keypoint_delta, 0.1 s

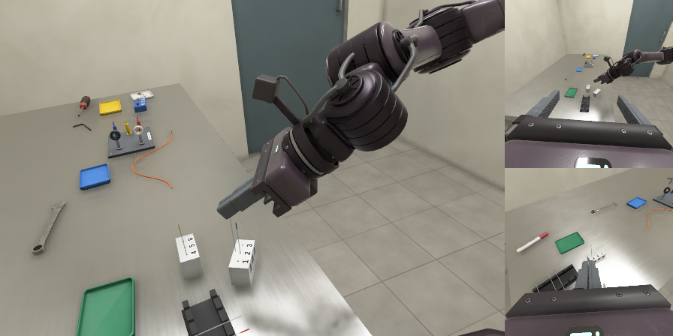R -56 260 363, -78 62 13, 16 0 99, 0. L 81 75 8, -46 24 86, 89 11 44, 110. Camera 397, -5 49 87, 100 9 0

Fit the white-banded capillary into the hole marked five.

R494495511500500480498500489 L500500500499500500499500500
